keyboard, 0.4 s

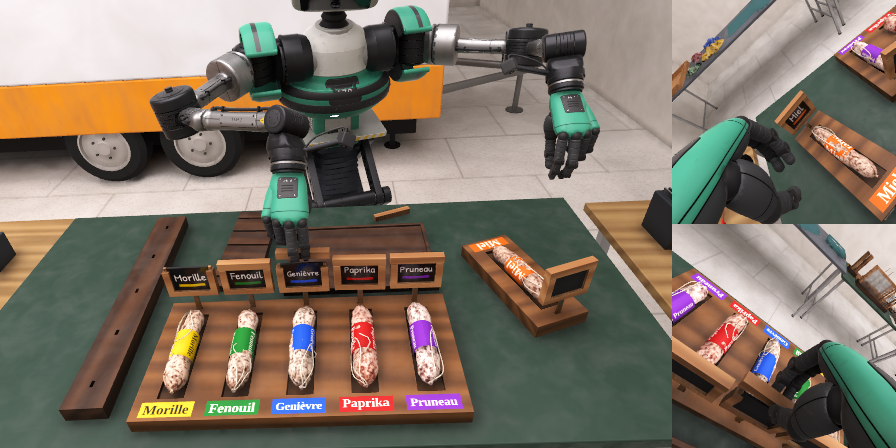R -88 501 639, -1 100 -2, -1 -2 -100, 9, tips 15 34 124, 24 58 125, 6 58 125, -10 43 56, -22 42 50. L 391 437 781, 0 100 -1, 1 1 100, 23, tips 15 -28 124, 24 -66 125, 6 -66 125, -10 -40 66, -22 -39 60. Base. Camera 1485, -3 57 82, 100 5 0

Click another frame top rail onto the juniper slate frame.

R> a2 f7 w1 q3 l2 x9 L> x1
